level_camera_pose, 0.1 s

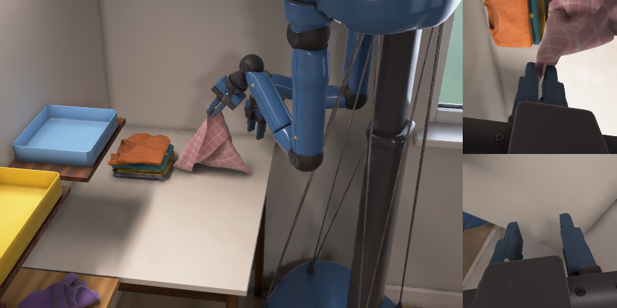R 92 1138 2067, -6 98 16, -58 -17 80, 44. L -56 957 1874, -54 80 25, 72 59 -36, 9. Base. Camera 1232, 0 51 86, 100 0 0
R523785767494598516442483580044 L486739718446580525572559464009 B500500500

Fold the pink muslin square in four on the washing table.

L480730724439573531565568466005
